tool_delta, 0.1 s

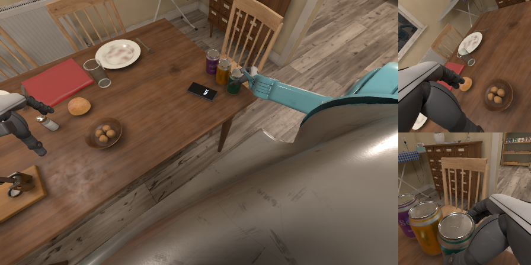R 173 555 573, -56 71 44, 62 0 79, 64, tips 15 7 124, 21 86 126, 4 85 125. L -370 349 194, 0 100 0, 29 0 -96, 96, tips 15 12 123, 21 -106 124, 4 -106 125. Camera 647, 0 88 47, 100 0 0

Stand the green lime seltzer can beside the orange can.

R501500499500500500508t501495500i500506500m500506500 L500500500
